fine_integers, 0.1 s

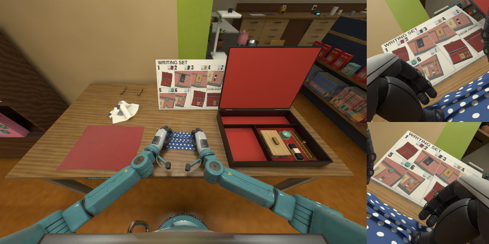R 509 -52 826, 63 26 -73, 76 -5 64, 20, tips 15 29 124, 21 64 125, 4 64 126. L 520 72 827, 59 -33 -73, -76 5 -64, 20, tips 15 -29 124, 21 -64 126, 4 -65 125. Base. Head 0 49. Camera 146 0 1362, 66 0 -75, 0 -100 0
50944,-5235,82593,18499,19295,9595,1991,1526,2908,12421,2113,6398,12538,395,6401,12565,52012,7197,82687,-17351,20739,-9877,2005,1539,-2933,12399,2076,-6424,12551,390,-6453,12534,0,0,0,8,8490

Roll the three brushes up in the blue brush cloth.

50944,-5236,82643,18499,19295,9595,2009,1540,2880,12426,2109,6381,12559,397,6392,12568,51963,7198,82737,-17350,20738,-9877,2042,1552,-2904,12404,2073,-6432,12549,393,-6462,12531,1,8,0,6,8490
